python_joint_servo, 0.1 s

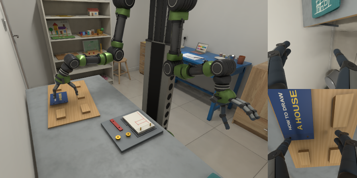R joints 2 8 91 -14 -61 -158, 577 -260 73, -1 0 -100, -93 36 1, 121, tips 0 -70 145, 12 68 147, -12 68 146. L joints 67 -4 119 0 -101 -1, 269 663 198, 33 74 -58, -24 -53 -81, 120, tips 0 69 146, 12 -68 147, -12 -68 147. Torso joints 689. Base. Camera 957 701 611, -65 -60 -46, -69 73 2
right.servo_j([0.035, 0.135, 1.585, -0.241, -1.070, -2.760])
right.gripper.move(0.121)
right.move_thumb(0.000, -0.070, 0.145)
right.move_index(0.012, 0.068, 0.147)
right.move_middle(-0.012, 0.068, 0.146)
left.servo_j([1.177, -0.066, 2.078, 0.007, -1.757, -0.022])
left.gripper.move(0.120)
left.move_thumb(0.000, 0.069, 0.146)
left.move_index(0.012, -0.068, 0.147)
left.move_middle(-0.012, -0.068, 0.147)
torso.move(0.689)
base.move(0.000, 0.000, 0.000)

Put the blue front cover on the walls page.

right.servo_j([0.147, 0.195, 1.506, -0.181, -1.027, -2.867])
right.gripper.move(0.120)
right.move_thumb(0.000, -0.069, 0.145)
